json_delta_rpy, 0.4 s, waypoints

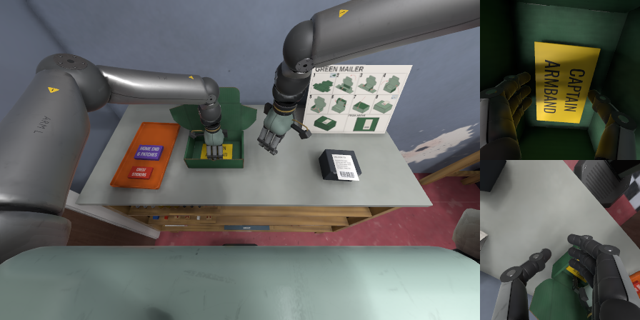R 482 -116 1019, 0 0 -100, -71 71 -1, 26, tips 0 -23 145, 23 21 146, 0 21 146, -23 21 147. L 574 103 848, -1 0 -100, 100 0 -1, 94, tips 0 55 145, 23 -55 147, 0 -56 147, -23 -55 147. Base. Head 0 57. Camera 127 0 1466, 54 0 -84, 0 -100 0

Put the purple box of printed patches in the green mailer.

{"right": {"position": {"x": -0.7, "y": -0.1, "z": 0.5}, "thumb": {"thumb_x": 0.0, "thumb_y": -0.3, "thumb_z": 0.2}, "index": {"index_x": 0.0, "index_y": -0.5, "index_z": 0.1}, "middle": {"middle_x": 0.0, "middle_y": -0.6, "middle_z": 0.0}, "ring": {"ring_x": 0.0, "ring_y": -0.2, "ring_z": 0.1}}, "left": {"position": {"x": -0.6, "y": 19.7, "z": 83.5}, "rotation": {"roll": 0.0, "pitch": -0.4, "yaw": 0.5}, "grip": 0.70, "thumb": {"thumb_x": 0.0, "thumb_y": -3.3, "thumb_z": 0.0}, "index": {"index_x": 0.0, "index_y": 4.2, "index_z": 0.0}, "middle": {"middle_x": 0.0, "middle_y": 3.8, "middle_z": 0.0}, "ring": {"ring_x": 0.0, "ring_y": 4.1, "ring_z": 0.0}}, "base": {"forward": 0.0, "left": 0.1, "turn_left": 0.0}}
